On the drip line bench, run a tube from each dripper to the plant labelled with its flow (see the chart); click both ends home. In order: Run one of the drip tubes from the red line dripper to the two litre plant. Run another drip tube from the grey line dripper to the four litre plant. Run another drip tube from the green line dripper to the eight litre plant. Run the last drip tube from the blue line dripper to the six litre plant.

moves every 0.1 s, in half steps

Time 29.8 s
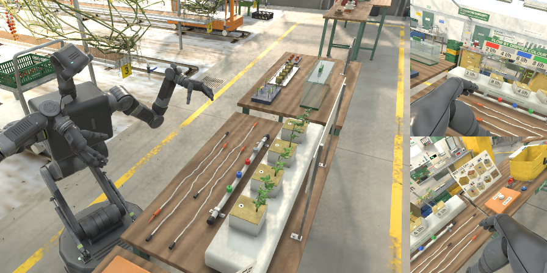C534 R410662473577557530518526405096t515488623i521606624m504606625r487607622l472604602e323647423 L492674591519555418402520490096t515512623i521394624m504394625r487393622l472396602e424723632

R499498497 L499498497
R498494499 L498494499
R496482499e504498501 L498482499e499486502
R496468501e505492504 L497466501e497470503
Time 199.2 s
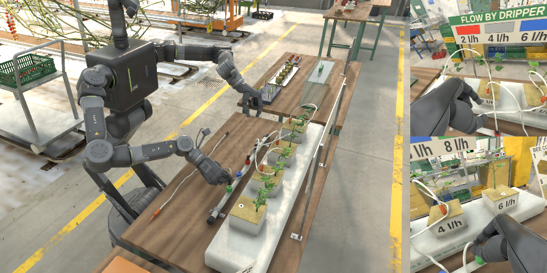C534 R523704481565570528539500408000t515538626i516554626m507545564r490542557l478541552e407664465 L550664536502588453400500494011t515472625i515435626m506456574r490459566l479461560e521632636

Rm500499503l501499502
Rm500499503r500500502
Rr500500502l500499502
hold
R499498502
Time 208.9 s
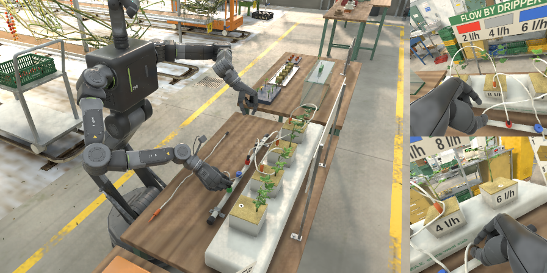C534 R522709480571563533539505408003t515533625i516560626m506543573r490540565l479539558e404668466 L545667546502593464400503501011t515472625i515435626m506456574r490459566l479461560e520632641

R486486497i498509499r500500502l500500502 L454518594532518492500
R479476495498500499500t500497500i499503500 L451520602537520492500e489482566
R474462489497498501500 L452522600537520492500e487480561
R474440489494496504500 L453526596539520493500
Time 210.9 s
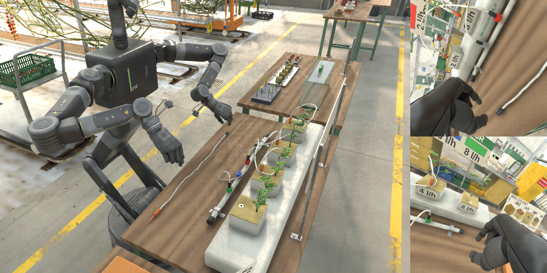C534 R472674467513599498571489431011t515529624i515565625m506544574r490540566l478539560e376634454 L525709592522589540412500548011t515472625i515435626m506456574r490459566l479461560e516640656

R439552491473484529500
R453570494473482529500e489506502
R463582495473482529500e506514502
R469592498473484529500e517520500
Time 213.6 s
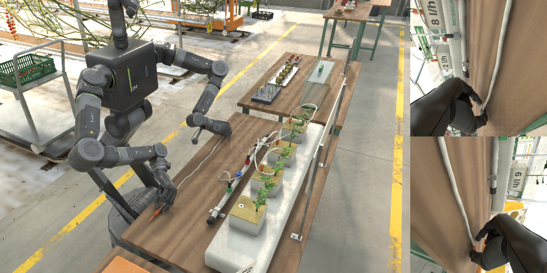C534 R455727463463564433588500453010t515529624i515565625m506544574r490540566l478539560e398659460 L526727592535564569411500545010t515471625i515436626m506456574r490459566l479461560e515655632

L499504502
Ri500499500
hold
Rt501503500i501496500 Lt501497500i500504500
Rt501505500i501494500 Lt501495500i501506500
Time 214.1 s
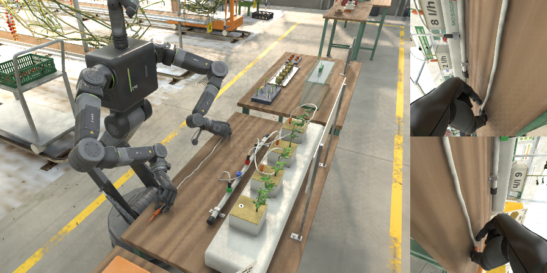C534 R455727463464564432588500453009t514530624i515565626m506544574r490540566l478539560e399659460 L526727592535564569411501545009t514470625i515436626m506456574r490459566l479461560e515655632

hold
Rt500505500i501492500 Lt501494500i501508500
Rt500505500i501492499 Lt500495500i501509499
Rt500505500i501491499 Lt500495500i501510499
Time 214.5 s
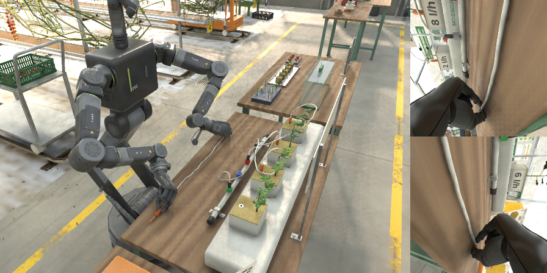C534 R455727463464564432588500453001t515536625i515560627m506544574r490540566l478539560e399659460 L526727592535564569411501545001t515464625i515440627m506456574r490459566l479461560e515655632

Rt500505500i501490499
Rt501505498i502490497 Lt501492497i502513496r500500499l500500499
Rt501507497i502489496m500500498r500501498l501500498 L497502503m500501498r500500498l500500498
Rt501510497i502486496 Lt501490497i502514496r500500497
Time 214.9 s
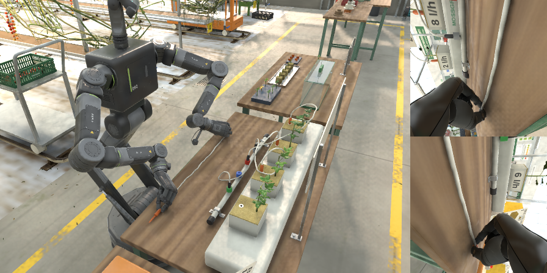C534 R455727463464564432588500453000t515537624i516557626m506544573r490540565l479539559e399659460 L526727592535564569411501545000t515463624i516443627m506456573r490460565l479461559e515655632

Rt501511497i502487497m500500497r500500497l501500498 Lm500500497l500499498
Rr500500498l500500498
Rt501509497 Ll500499499
hold
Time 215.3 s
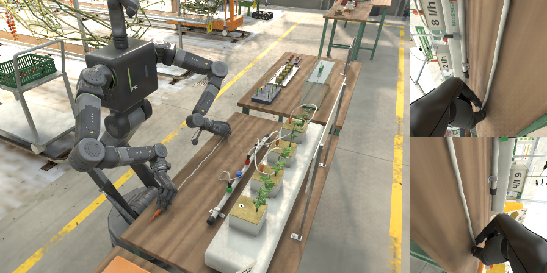C534 R456727463464564432588500453000t515537625i516556627m506544571r490540563l479539557e399659460 L526727592535564569411501545000t514463625i516445627m506456571r490459563l478460557e515655632

R496498501 L497500503
R497494501 L497494503
R497482503 L496484501
R501468504m500500499r500500499 L497470497497498501500r500500499l501500499e506480500
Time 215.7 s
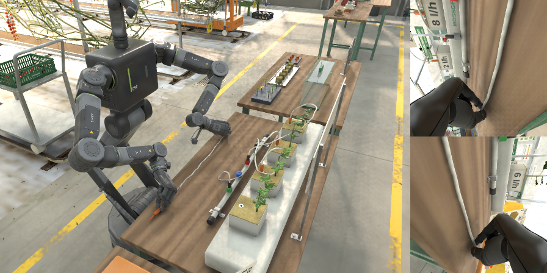C534 R455725463464564432588500453000t515537625i516555626m506544571r490540563l479539557e398659460 L525725592535564569411500545000t514464625i516446626m506456571r490459563l478460557e516655632

R502452507504502495500t501511497l500501499 L494452492493498502500m500500499e510470501
R502436505510504491500m500500498r500501498 L493434485488498504500m500500498r500499498l501500498
R501418503515506486500 L487418478478496507500
R498404499522506480500l501500499 L485406471471494509500
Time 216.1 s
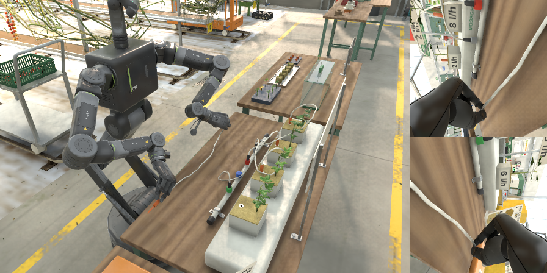C534 R456712464467572439587498450000t515537625i516555626m506544569r490541561l478540556e395653458 L523712588531572562410502543000t514464625i516446626m506456569r490459561l479460555e518649634

R499396497528508476500m500500499 L482398466465492509500m500500499r500500499e513444517
R501396496530508475500 L482396460462492510500e516418503
R508400494530508475500 L482398449462494512500e514400490
R516406491530508475500 L485404440464494513500e509396482
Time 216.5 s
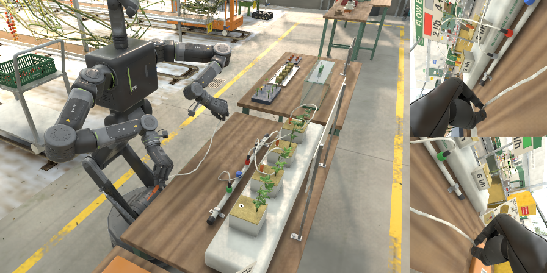C534 R457693464478587456583494445000t515537625i516555626m507544568r490541561l479540555e383642454 L520693578523587543408505538000t514464625i516446626m506456568r490459560l479460555e520634636

R526412488528510476500 L487412428464492513500e503410473
R533418486528510476500 L488418419464492511500
R539422486528508476500e482470498 L490424414464492511500
R540422484528508476500e484470498 L491424412464494511500
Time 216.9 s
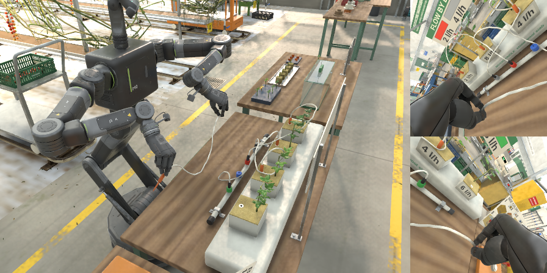C534 R464678461491597475579492439000t515537625i516554626m507544568r490541561l479540555e378635453 L517678561514597521405507531000t514464625i516446626m506456568r490459560l479460555e521621630

R541424485528508476500e490476499 L494424411464494511500
R540430484528508476500e498482499 L493430413464494511500
R545434482526508475500 L495434411465494509500
R553442476525508477500 L503444408465494509500
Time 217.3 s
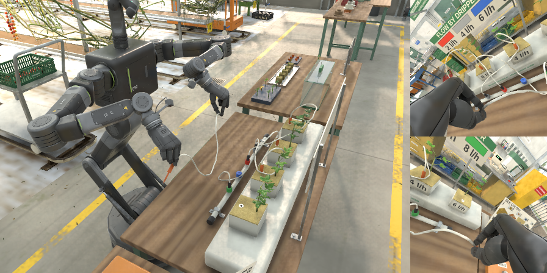C534 R473665458506600494574491433000t515537625i516554626m507544568r490541561l479540555e377631453 L516664542507600499404507526000t514464625i516446626m506456568r490459560l479460555e520618623

R568456471525508477500 L513456403465494509500
R580474465527508478500 L525476401464494511500i502510497e493514455
R589488459525506477500i502490497r500500499 L532488397467494509500e492518457
R594496455525506477500 L537496396467494509500e490524452
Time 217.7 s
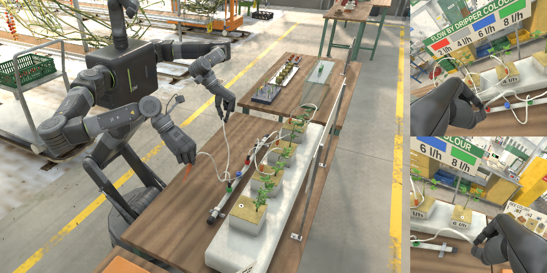C534 R490660451521597511569494428000t515537625i517554626m507544568r490541561l479540555e385632453 L520660520500597477402505520000t515464625i517447626m506456568r490459560l479460555e518620615

R598496452524508475500r499500500 L540498393465494509500m500500501r500500501e488528451
R599504454525508477500m500500501r500500501l500500501 L540506393465494509500l500500501e484534443
R596502456525508477500 L539502395466494507500e480532442
R596504456523508476500r500500501 L538502399468494508500m500500501r500500501e475532438
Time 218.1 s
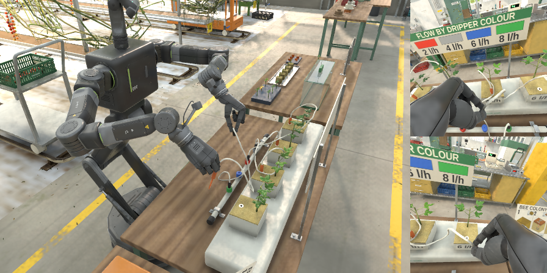C534 R510660442536589527565497424000t515537625i517553626m506544569r490541561l479540556e398636454 L528660498495590456401502515000t515464625i517447626m506456569r490459561l479460556e515626604

R587512459521508478500m500500501 L535502406468494508500e474528442
R576522465519508481500 L532504416472494507500
R558534474516506484500 L526506433477494505500
R542542483510504489500 L517506451482496504500
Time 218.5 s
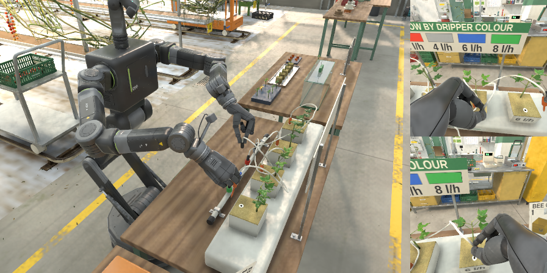C534 R525665435548580536561500421000t515537625i517553626m506544570r490541562l479540556e410640457 L534660481493580441401499511000t515464625i517447626m506456570r490459562l479460556e510630593

R527546490507504492500 L512504466487498502500
R518538496506502494500 L507504479491498501500
R509524499 L502500488494498500500
R504512501m500500499 L501500496m500500499r500500499e496496494
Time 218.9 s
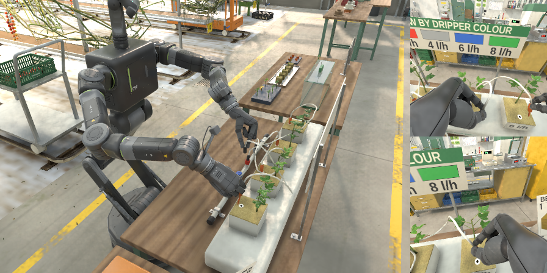C534 R529672434551577539560501420000t515537625i517553626m506544570r490541562l479540556e414644459 L536661476493577436401499510000t515464625i517447626m506456570r490459562l479460556e508632589

Rr500500499l500500499 L500498500l500500499e498492495
Le499490497
Rm500500499 Lm500500499
hold
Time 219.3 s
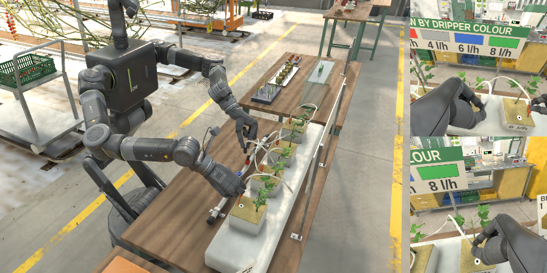C534 R529672434551577539560501420000t515537625i517553626m507544568r490541561l478540555e415644460 L536661476493577436401499510000t515464625i517447626m506456568r490459561l478460555e508631589

hold
hold
hold
hold
R499496504 L500496506
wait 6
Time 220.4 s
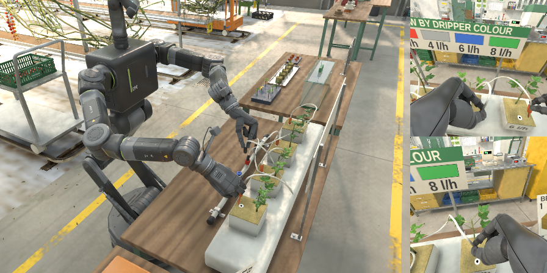C534 R529672434551577539560501420000t515537625i517553626m507544568r490541561l478540555e415644460 L536661476493577436401499510000t515464625i517447626m506456568r490459561l478460555e508631589

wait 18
R499496504501500498500
R499498504504502495500
R499502504509502493500
R499506502517500487500
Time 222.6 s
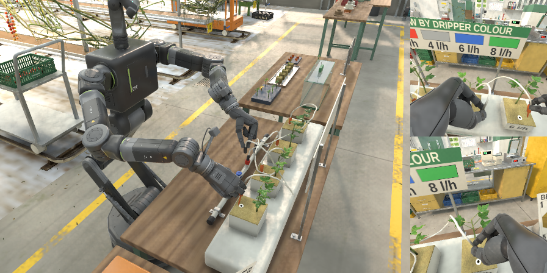C534 R529672434553575540560501420000t515537625i517553626m507544568r490541561l478540555e414645460 L536661476493577436401499510000t515464625i517447626m506456568r490459561l478460555e508631589

R499510502524498481500
R499510502524500481500
R501506504518500485500
R501500504510500491500
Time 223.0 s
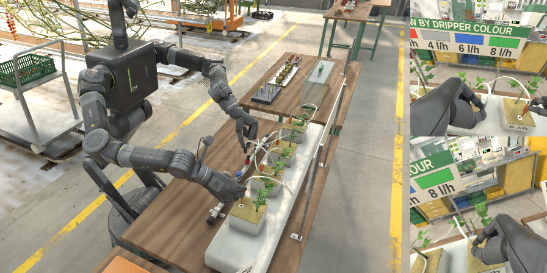C534 R529674434560561551560506420000t515537625i517553626m507544568r490541561l478540555e413650461 L536661476493577436401499510000t515464625i517447626m506456568r490459561l478460555e508631589

L499498504
hold
hold
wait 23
R499500504
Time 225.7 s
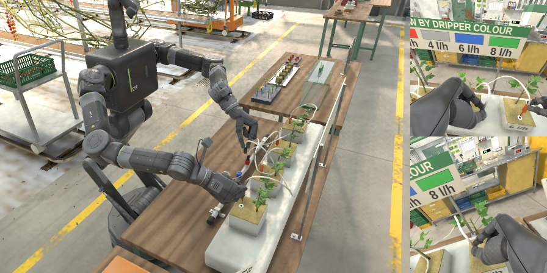C534 R530674434562559552561506421000t515537625i517553626m507544568r490541561l478540555e413651461 L536661476493577436401499510000t515464625i517447626m506456568r490459561l478460555e508631589

R496504505
R496510505
R499510504
R499510504
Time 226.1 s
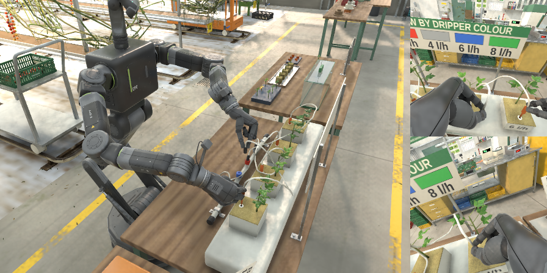C534 R529676435562559552560507421000t515537625i517553626m507544568r490541561l478540555e412652461 L536661476493577436401499510000t515464625i517447626m506456568r490459561l478460555e508631589

R499506504
R499504504
hold
hold
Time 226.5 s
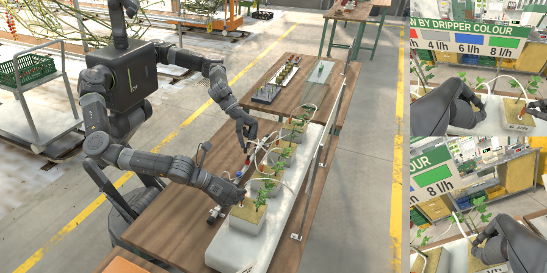C534 R529678435562559552561506421000t515537625i517553626m507544568r490541561l478540555e413653461 L536661476493577436401499510000t515464625i517447626m506456568r490459561l478460555e508631589

hold
hold
hold
hold
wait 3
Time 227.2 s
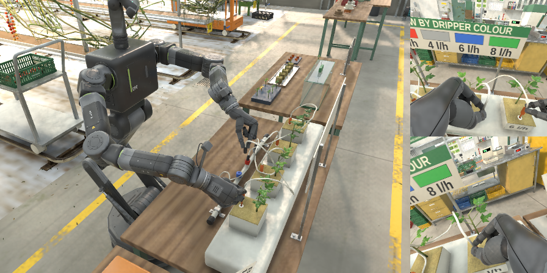C534 R529678435562559552561506421000t514537625i517553626m507544568r490541561l478540555e413653461 L536661476493577436401499510000t515464625i517447626m506456568r490459561l478460555e508631589

hold
hold
hold
hold
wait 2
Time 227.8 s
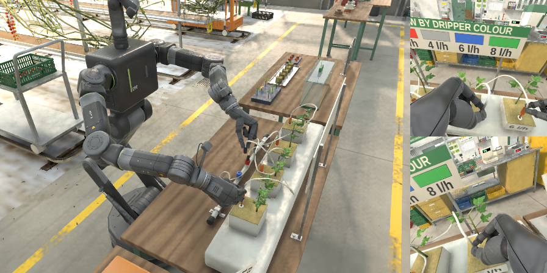C534 R529678435562559552561506421000t514537625i517553626m507544568r490541561l478540555e413653461 L536661476493577436401499510000t515464625i517447626m506456568r490459561l478460555e508631589

hold
hold
hold
hold
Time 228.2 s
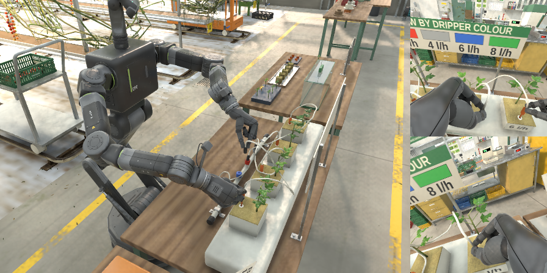C534 R529678435562559552561506421000t514537625i517553626m507544568r490541561l478540555e413653461 L536661476493577436401499510000t515464625i517447626m506456568r490459561l478460555e508631589

hold
hold
hold
hold
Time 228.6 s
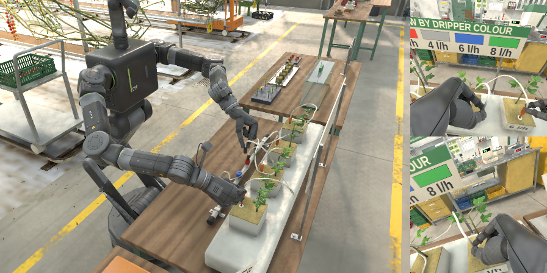C534 R529678435562559552561506421000t514537625i517553626m507544568r490541561l478540555e413653461 L536661476493577436401499510000t515464625i517447626m506456568r490459561l478460555e508631589

hold
hold
hold
hold
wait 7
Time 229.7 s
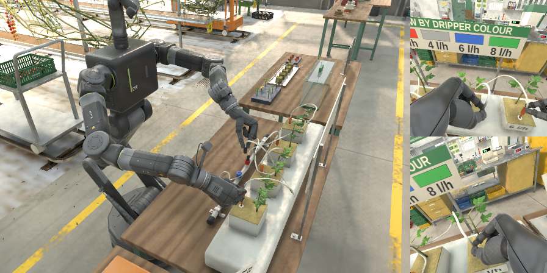C534 R529678435562559552561506421000t514537625i517553626m507544568r490541561l478540555e413653461 L536661476493577436401499510000t515464625i517447626m506456568r490459561l478460555e508631589

hold
hold
hold
hold
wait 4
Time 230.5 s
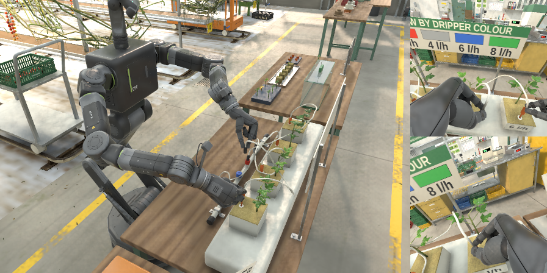C534 R529678435562559552560506421000t514537625i517553626m507544568r490541561l478540555e413653461 L536661476493577436401499510000t515464625i517447626m506456568r490459561l478460555e508631589

hold
R497500501
R496504501
R496508499
R496512499
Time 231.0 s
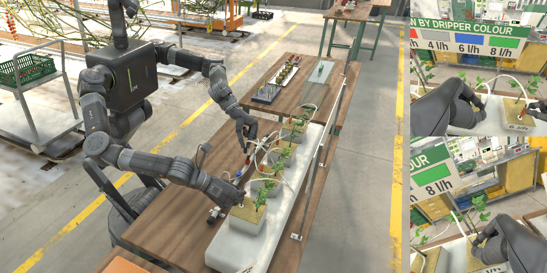C534 R529679434562559552560507421000t514537625i517553626m507544568r490541561l478540555e412653461 L536661476493577436401499510000t515464625i517447626m506456568r490459561l478460555e508631589

R498514499500500500500
R497512501
R497512503i501491497e502498501
R497512503
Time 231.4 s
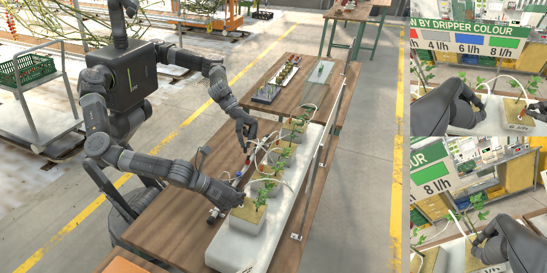C534 R529681434562559552560506421000t515537625i517553626m507544568r490541561l478540555e413654462 L536661476493577436401499510000t515464625i517447626m506456568r490459561l478460555e508631589

hold
Rm500500501l501500501
R499510504r500500501
R499510504
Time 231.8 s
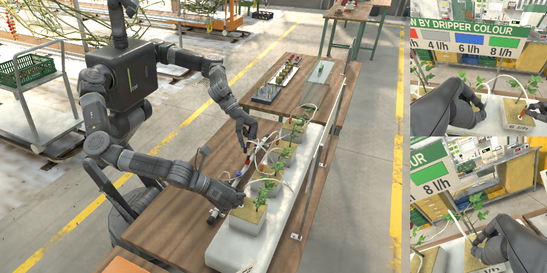C534 R529681433562559552560506421000t515537625i517553626m506544569r490541561l479540556e413653462 L536661476493577436401499510000t515464625i517447626m506456568r490459561l478460555e508631589

Rm500500501
R499506504
R499500504
R499498504t501509497i501492497m500500501r500500501l500500501
Rt500504498i500498498m500500502r500500502l500500502
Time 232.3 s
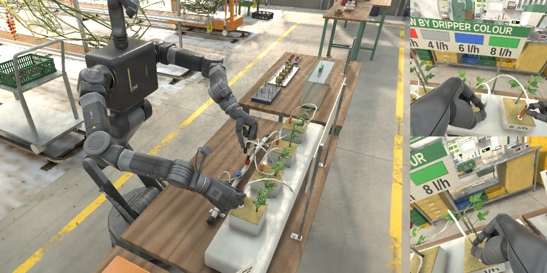C534 R529681433562559552560507421000t515537625i517554626m506544570r490541562l479540556e413653462 L536662476493577436401499510000t515464625i517447626m506456568r490459561l478460555e508631589

Rt500498499i499505499m500500504l500499503
Rt500496500i499507500m500500504r500500502
Rt500495500i499507500r500500502
Ri499505500l500500501
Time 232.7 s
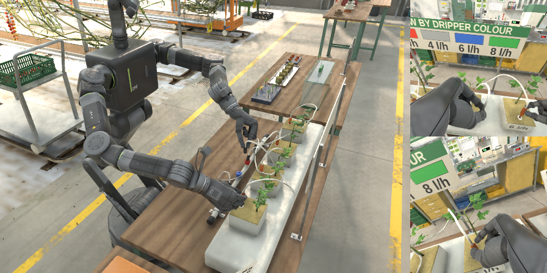C534 R529681433561559552560507421004t515533624i516560626m506544574r490541565l479539559e413653462 L536661476493577436401499510000t515464625i517447626m506456568r490459561l478460555e508631589

R499496504i500502500
Rt499500500r500499501
R498494506t500501500i500499500
R500490506
